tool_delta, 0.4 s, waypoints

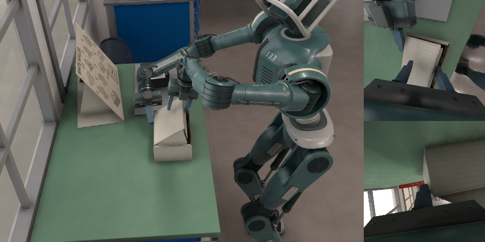R -157 1127 1373, 15 45 -88, 98 1 18, 0. L -49 1056 1360, -26 96 7, 97 25 5, 56. Base. Camera 2044, -2 64 77, 100 3 0

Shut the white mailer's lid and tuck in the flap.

R500501502499500500500 L500518524525493501508 B500500500
